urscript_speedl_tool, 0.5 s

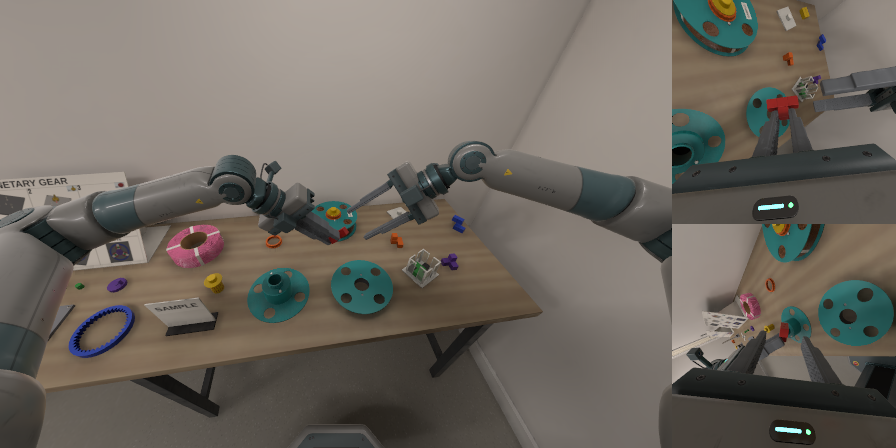R 62 364 419, -75 66 7, 55 67 -50, 66. L -14 399 401, 66 73 17, 75 -66 -7, 19. Base. Head 0 41. Camera 606, 0 66 75, 100 0 0

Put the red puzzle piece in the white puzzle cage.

speedl(in_tool([0.003, 0.000, 0.038, 0.01, 0.00, 0.01]), a=5) # right
rq_move(190) # right
speedl(in_tool([0.000, 0.000, 0.000, 0.00, 0.00, 0.00]), a=5) # left
rq_move(226) # left
set_base([0.000, 0.000, 0.000])
set_head([0.00, 0.00])
